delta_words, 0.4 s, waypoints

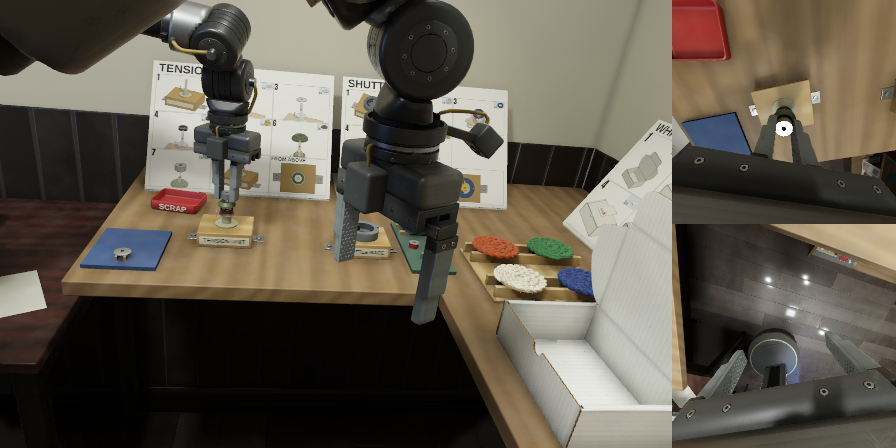R 67 245 429, 0 100 0, 56 0 -83, 110. L -167 368 902, 0 100 0, 94 0 -34, 21. Camera 462, 4 41 91, 100 -10 0

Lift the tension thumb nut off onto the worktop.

R up 1 L right 2 up 22 near 2 cw 3 close 8
